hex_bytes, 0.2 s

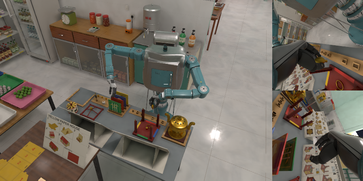R -227 1154 1320, -24 91 -33, 49 -18 -85, 44, tips 15 17 124, 21 76 126, 4 76 126. L 144 1231 1251, -33 92 -22, 55 -1 -83, 23, tips 16 -26 124, 21 -65 125, 4 -65 125. Base. Camera 1404, 0 64 77, 100 1 0

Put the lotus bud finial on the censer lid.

8008008008008008008BA8008008008008008008008008008A7A4B6A1800800800E83800800800800800800800800800800800800
